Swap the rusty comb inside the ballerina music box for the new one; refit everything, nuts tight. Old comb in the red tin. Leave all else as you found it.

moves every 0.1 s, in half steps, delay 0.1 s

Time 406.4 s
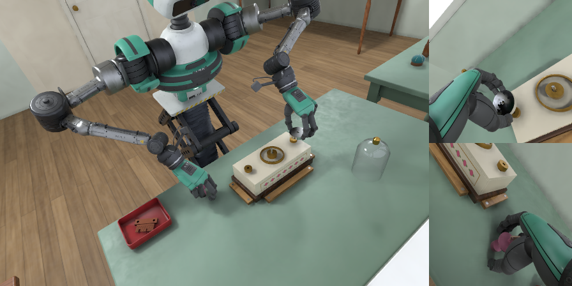C539 R462662387500600500587500450056t515511625i524582625m506582625r490541566l478539560e362586413 L540634412501600498443502582045t515486624i524425625m506425625r490457555l478458551e569566506

L418486460e462490432
Re502498499 L433500467e464490442
L457514481
L480520492
L494520499
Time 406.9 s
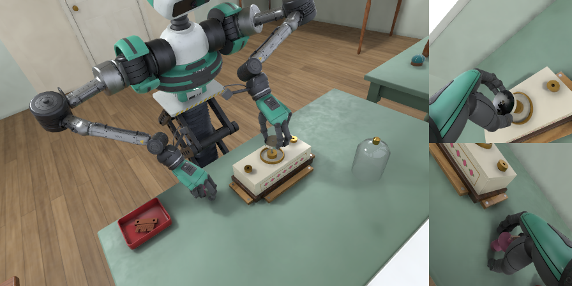C539 R462662387500600500587500450056t515511625i524582625m506582625r490541566l478539560e362586413 L521632403501600499443502582045t515486624i524425625m506425625r490457555l478458551e559564490

hold
hold
hold
hold
L501498502498500497500
L501500502495500493500
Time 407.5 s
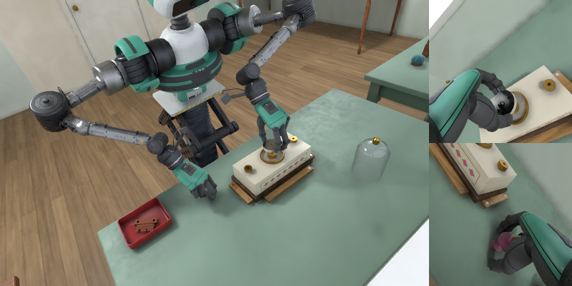C539 R462663387500600500587500450056t515511625i524582625m506582625r490541566l478539560e362586413 L520635403501600498443502582045t515486624i524425625m506425625r490457555l478458551e559566489

L500506500
L498510501
L498512501
L500510500
L500510500
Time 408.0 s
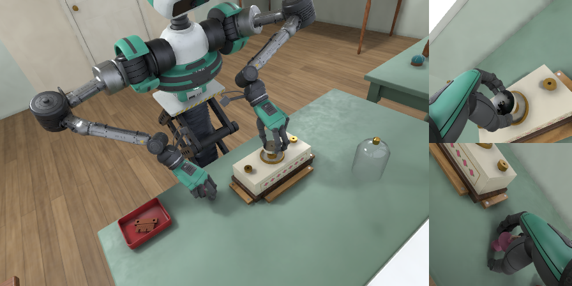C539 R462663387500600500587500450056t515511625i524582625m506582625r490541566l478539560e362586413 L520636403504600496443505582045t515486624i524425625m506425625r490457555l478458551e559567488

L500500500
Lt502484498i498506499
L502494499
hold
hold
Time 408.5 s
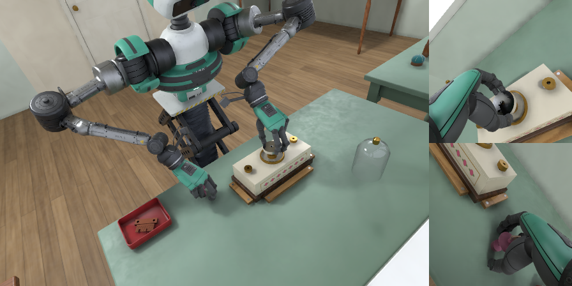C539 R462663387500600500587500450056t515511625i524582625m506582625r490541566l478539560e362586413 L520637403504600497443505582045t516486624i524426625m506425625r490457555l478458551e559567488

hold
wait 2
L501500502
L503502500
L502504499
L502504499t499484498
